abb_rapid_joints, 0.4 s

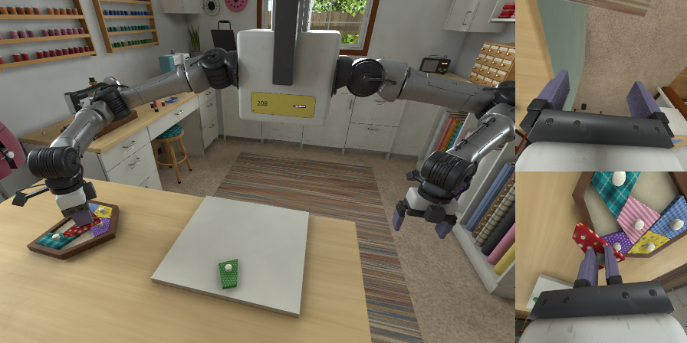R joints 55 64 -63 90 -105 85 66, 511 -457 934, 0 0 -100, -67 -74 0, 14. L joints 6 85 -29 130 71 -76 44, 320 412 938, 0 0 -100, 0 100 0, 94. Torso joints 467. Base. Camera 873 116 1398, -82 -20 -54, -25 97 1
T_ROB_R: MoveAbsJ [54.7,63.8,-63.2,90.1,-104.7,84.7,65.7], vmax, fine, tool0;
T_ROB_R: g_MoveTo 14.4;
T_ROB_L: MoveAbsJ [6.3,85.0,-29.3,129.6,71.0,-75.9,43.5], vmax, fine, tool0;
T_ROB_L: g_MoveTo 94.0;
Set_torso [466.9];
Set_base [0.0,0.0,0.0];

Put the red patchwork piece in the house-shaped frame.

T_ROB_R: MoveAbsJ [53.6,61.9,-62.9,82.2,-105.3,82.5,69.6], vmax, fine, tool0;
T_ROB_R: g_MoveTo 9.4;
T_ROB_L: MoveAbsJ [6.3,84.9,-29.3,129.6,71.1,-75.9,43.5], vmax, fine, tool0;
